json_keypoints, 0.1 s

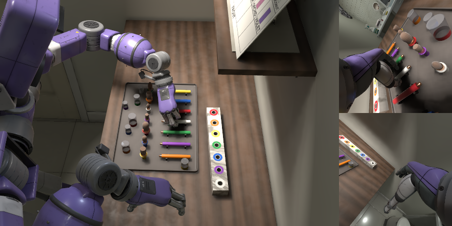R 430 -300 262, 0 0 -100, 100 -1 0, 96, tips 15 -12 123, 21 106 124, 4 106 125, -13 107 122. L 539 140 36, 36 -7 -93, 18 98 -1, 28, tips 15 -25 124, 24 -68 125, 6 -68 125, -10 -40 66. Base. Camera 422 -679 1055, 8 64 -77, 99 -14 -1
{"right": {"points": [430.6, -300.0, 382.0, 372.2, -300.2, 262.2, 488.2, -300.8, 261.8], "thumb": [15.0, -12.0, 123.1], "index": [21.1, 105.7, 124.2], "middle": [4.0, 106.3, 125.3], "ring": [-12.5, 106.7, 121.6]}, "left": {"points": [495.6, 149.0, 147.5, 543.6, 163.7, 36.0, 534.9, 116.6, 36.3], "thumb": [15.2, -25.3, 123.9], "index": [23.5, -68.0, 125.3], "middle": [6.0, -68.3, 124.8], "ring": [-9.7, -39.8, 66.3]}, "base": [0.0, 0.0, 0.000]}

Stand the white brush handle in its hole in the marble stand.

{"left": {"points": [495.4, 149.1, 135.2, 543.1, 160.8, 23.7, 535.4, 119.7, 24.0], "thumb": [15.2, -28.1, 123.9], "index": [23.5, -63.1, 125.3], "middle": [6.0, -64.4, 124.8], "ring": [-9.7, -39.7, 66.3]}}
